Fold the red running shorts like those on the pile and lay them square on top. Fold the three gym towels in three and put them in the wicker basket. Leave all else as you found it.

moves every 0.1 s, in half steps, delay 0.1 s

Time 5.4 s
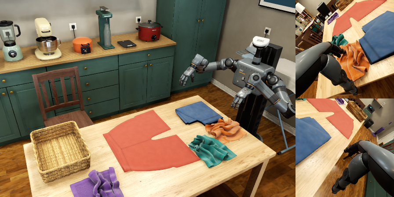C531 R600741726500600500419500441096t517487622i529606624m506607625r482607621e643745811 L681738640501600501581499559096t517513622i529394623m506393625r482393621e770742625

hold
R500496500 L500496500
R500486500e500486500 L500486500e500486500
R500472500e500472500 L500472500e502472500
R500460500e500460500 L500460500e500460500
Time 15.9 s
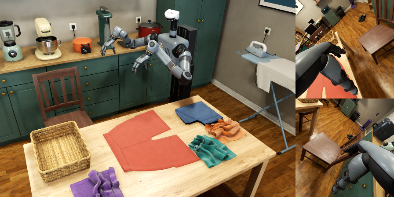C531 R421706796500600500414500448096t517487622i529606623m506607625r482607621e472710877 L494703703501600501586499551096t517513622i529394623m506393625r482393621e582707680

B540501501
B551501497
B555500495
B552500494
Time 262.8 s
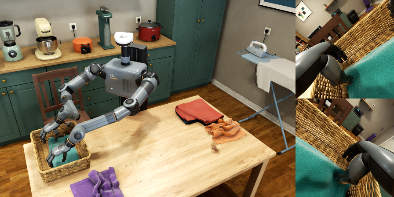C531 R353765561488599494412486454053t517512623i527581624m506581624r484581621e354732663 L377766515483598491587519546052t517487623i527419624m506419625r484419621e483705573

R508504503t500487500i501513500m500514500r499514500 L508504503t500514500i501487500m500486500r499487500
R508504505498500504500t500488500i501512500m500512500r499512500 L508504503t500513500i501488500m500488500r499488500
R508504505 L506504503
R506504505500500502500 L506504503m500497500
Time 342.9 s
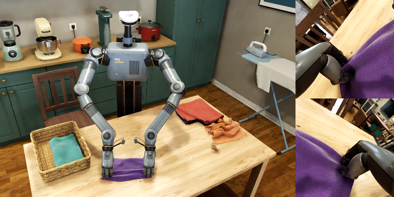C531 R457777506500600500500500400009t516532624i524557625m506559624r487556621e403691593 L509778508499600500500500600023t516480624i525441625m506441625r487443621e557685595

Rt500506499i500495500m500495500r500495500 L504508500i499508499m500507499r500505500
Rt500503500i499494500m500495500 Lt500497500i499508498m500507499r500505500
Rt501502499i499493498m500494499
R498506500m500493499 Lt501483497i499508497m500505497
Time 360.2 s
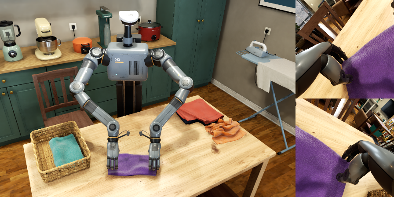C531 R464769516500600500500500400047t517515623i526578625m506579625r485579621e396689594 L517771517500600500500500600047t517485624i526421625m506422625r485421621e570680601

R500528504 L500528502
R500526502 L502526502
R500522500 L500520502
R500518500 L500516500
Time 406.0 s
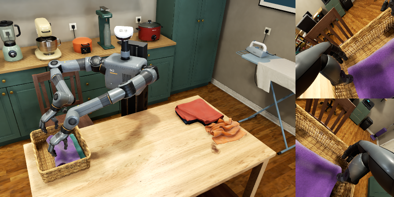C531 R356747565504600502414505450046t516515623i526578625m506578624r485579621e343684662 L382748519504600503587495550047t517485623i526422625m506422625r485422621e476676575

R496530500 L496526498
R498528500 L496526498
R498526500 L496528500
R496526500 L498528498
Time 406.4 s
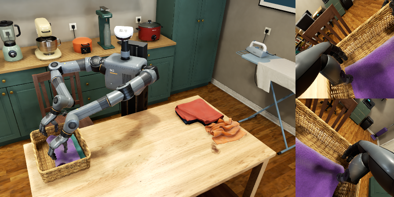C531 R355753565504600502414505450047t517515623i526578625m506578624r485579621e343687661 L381754519505600503586495550047t517485623i526422625m506422625r485422621e473682577

R498528500 L498528500
R500528500 L498526498
R500528500 L500528500
R500528500 L502528500
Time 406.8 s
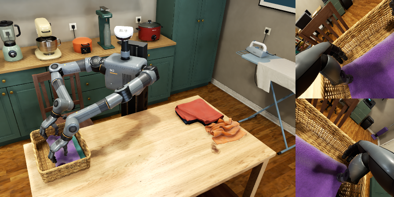C531 R354759565504600502413505450047t517515623i526578625m506578624r485579621e343690661 L381760518504600503586495550047t517485623i526422625m506422625r485422621e470687579

R502528502e503508492 L502528502
R506526503500500500500e503508494 L502526502
R508524503e502508496 L506524503
R511522507500500502500 L512520505498500502500
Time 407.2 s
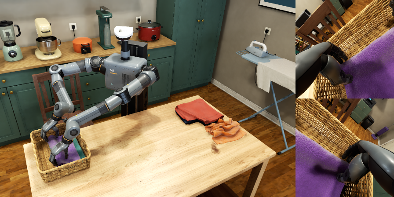C531 R355765565504600503413505450047t517515623i526578625m506578624r485579621e344692660 L381766519504600503587495550047t517485623i526422625m506422625r485422621e469692581

R517518510498500504500 L517518510e537474467
R523516512498500504500 L523516510498500504500e537466467
R521512510498500504500 L521512510500500504500
R517508508498500504500 L519510510500500504500
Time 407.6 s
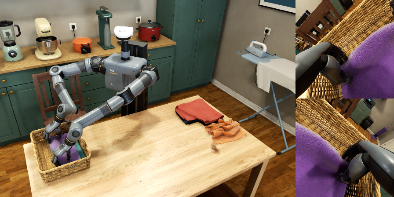C531 R358769567502600501413503450047t517515623i526578625m506578624r485579621e344694660 L384770520503600501587497550047t517485623i526422625m506422625r485422621e475688576

R513506507 L513508509498500504500
R510504505500500502500 L509506507
R506504503 L506504505
hold
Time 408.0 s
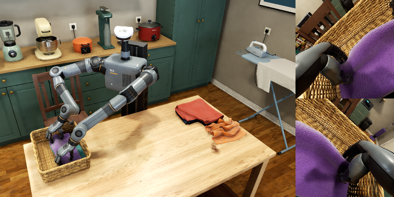C531 R361770568500600500413500450047t517515623i526579625m506578624r485579621e344696660 L387772522500600500587500550047t517485623i526421625m506421625r485422621e479683573

hold
hold
R502504502498500502500 L502504500500500502500i500501499
R502506502498500504500 L504508500500500504500
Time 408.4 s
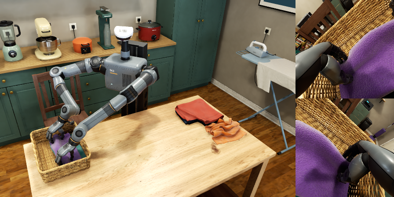C531 R361770568500600500413500450047t517515623i526579625m506578624r485579621e344696659 L387772522500600500587500550047t517485623i526421625m506421625r485422621e479683573

R504508502498500504500m500500501 L504510502498500504500i500502500
R504510502498500504500 L504512502
hold
L502508502500500500500
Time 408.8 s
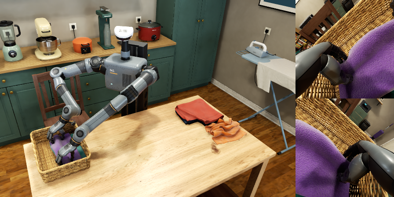C531 R362772569497600498413496450046t517516623i526579625m506579625r485579621e345697660 L388773522497600498587503550047t517484623i526421625m506421625r485422621e480682572

Rt500498501i500499500 Lm500501500
Lt499501501
hold
Rm500500499 Li500502500
Lt500502500
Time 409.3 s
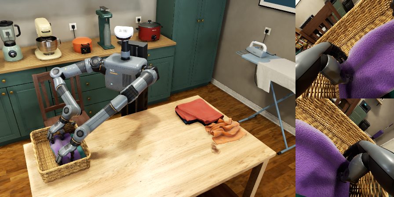C531 R362772569497600498413496450046t517516624i526579625m506579625r485579621e345697660 L388773522496600498586504550046t516484624i526421625m506421625r485422621e480682572

Rt500497500
Rt500496500i500501500m500502500r500501500 Lt500503500i500501500r500499500
R502504500t500489499i501506500m500508500r499507500 L506508503t500509499i500495500m500494500r499493500
R506504503t500482499i501514500m500515500r499512500 L508508503t500517499i501487500m500486500r499488500
R508504503t501478498i502518499m500519499r499513500 L508508505t500522498i502483499m500481499r499486500
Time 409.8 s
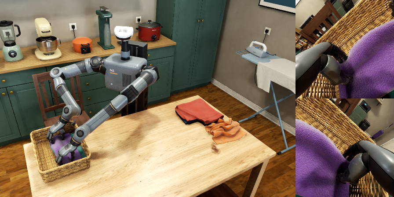C531 R362772569497600498413496450055t517511624i527583625m506583624r484583621e345697660 L388773522497600498587504550053t517488624i527418625m506418625r484418621e480682572

R508504503t501480498i501515499m500516499 L508506503t500520498i501485499m500484499
R508502503t500486498i501510499m500505500 L508504503t500515498i501490499m500491499
R508502505t500494499i500504500 L508502505i500500501m500502500
R508500505t499511502i499493501m500495501r500497500 L508502505i500505501m500505501
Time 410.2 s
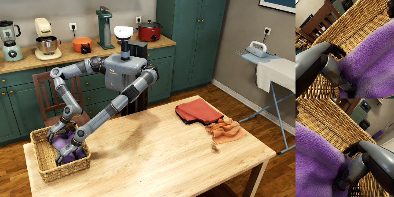C531 R363772569497600498413497450092t518492622i529601624m506600624r483593621e345697660 L390773523497600498587503550090t517507622i528400624m506400624r483406621e482681571

R508500503502500500500t500525502i499484502m500492501 L508502503t500503500m500505501e515506493
R508502503t500536500i498479501m500490500 L506502501t500501500e513510493
R506502503500500500500t501533498i499483500m500491500r500498500 L506502501502500498500t500499500
Rt501520497i499488499m500491500r501494500 L504502502t500499500
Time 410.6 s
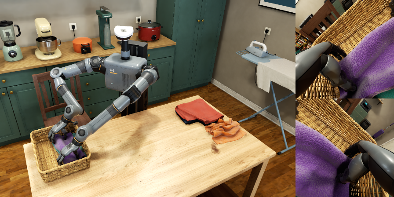C531 R365772570498600499413497450053t517517624i527583626m506590624r483591621e345697659 L391773524497600499586503550084t517506623i528406625m506405625r483406621e484681570

Rt501511497i499489498m500487499r501489500 Lt500499500
Rt500503499r501485500 Lt500499500
Rt500499500i500495499m500493500r501486500 Lt500499500
Rt499498500m500496500r501490500 L500502498t500498500
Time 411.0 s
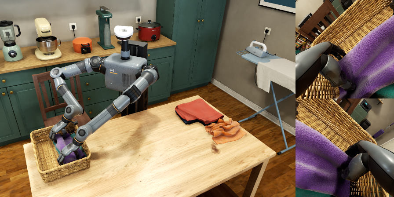C531 R365772570498600499413497450032t518527622i526574624m506578624r485577621e345697660 L392773524498600499587502550081t517504623i528406625m506406625r483406621e484681570

Rt499498500i500498500
Rt499497500i500499500 Lt500498500
Rt499497501 Lt499497500
hold
Rt500498501m500500501
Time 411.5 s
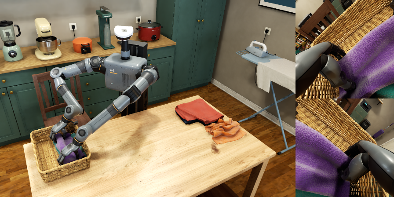C531 R365772570498600499413497450034t517523623i526573624m506575624r485570621e345697660 L392773524498600499587502550079t517501623i528406625m506406625r483406621e484681570

Rr500499500 Lt500498501
Lt500498501
Rm500499500r500498500 Lt500497501
Rr500499500 Lt500495500i500502500m500503500r500503500
R500494500t499495501i500503501m500502500r500503500 L498494498i500504500m500505500r500505500
R500486498t499489501i501508501m500507500r499511500 L498486498t500495500i500504500m500505500
R500474498t499485500i501511500m500510500r499512500 L498474498t500494500i500504500m500505500r500505500
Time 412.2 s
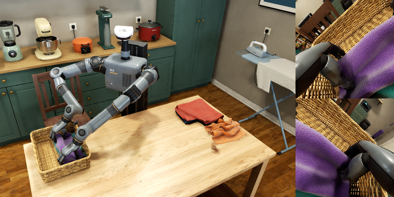C531 R365771570498600499413497450038t517521624i526575625m506576625r485571621e345697660 L392772524498600499587502550073t517498623i528409625m506409625r483409621e484680570

R500464498500500498500t500487500i501509500m500509500r499512500 L500464496i500504500m500504500
R498452498t500492499m500505500r499508500 L498452496t500494500m500502500r500505500
R498444496500500498500t500497500 L498444500500500498500t501481499i499510500m500506499r500505500
R498442498502500498500e494466501 L498442498t500500501i500501500m500501500r500499500
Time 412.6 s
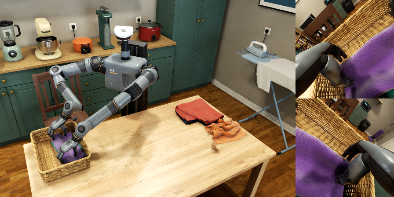C531 R365763570499600499413498450062t517507624i527586625m506586625r484585621e344694661 L391764524498600499587502550062t517491624i527413625m506413625r484415621e486676569

R498440498502500496500 L498442498502500496500t500505500i500499500r500498500e502462504
R498442498502500496500t500501500 L498442500502500496500
R498444500502500496500 L498442502502502496500m500499500
R498450500502500496500 L498452500502500496500
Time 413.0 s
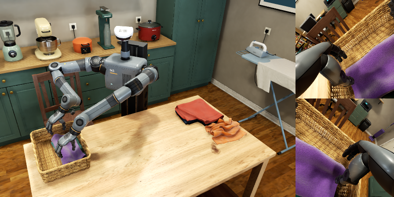C531 R364750570501600500413501450063t516507624i527586625m506586625r484586621e343687662 L391752523501600500587499550061t517492624i527414625m506414625r484414621e487668570

R498458498 L498458498502500496500
R498468498502500498500 L500470498
R498478500 L500478500
R500490500
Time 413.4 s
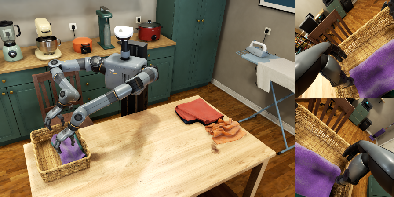C531 R364742570503600502413503450062t517507624i527586625m506586625r484586621e342683662 L391744523503600502587497550062t517493624i527414625m506414625r484414621e488665570

L500496500
hold
hold
R498506498t500499500i500501500m500501500r500501500 L498508500t500501500i500499500m500499500r500499500
R494516497 L496516498500498500500
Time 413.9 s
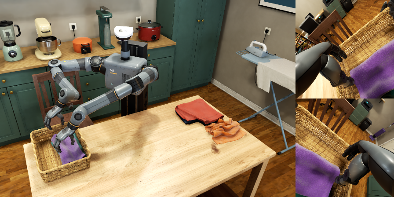C531 R364741569503600502413503450062t517507624i527586625m506586625r484586621e342683663 L391743523503600502587497550062t517493624i527414625m506414625r484414621e488664570

R488526495498498502500 L492526497498498502500m500499500
R487534493498498504500 L490534495498498504500
R487544493498498504500 L492544495498498504500e486522503
R487550491498496504500 L492550495498496504500e482526504
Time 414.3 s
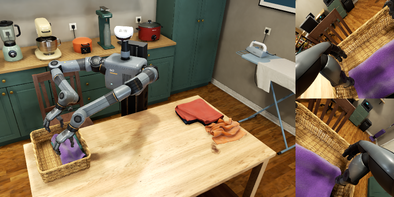C531 R362745569502600501414502449064t516507624i527586625m506587625r484587621e342685662 L389747523502600501586498550064t517494624i527413625m506413625r484413621e486668570

R490556495498496504500 L494554495498496504500e486530505
R494556497498498504500e502520496 L496556498498498504500e486532503
R498556500498498504500 L498556498498498504500e489530505
R500554500 L500556500e487534505
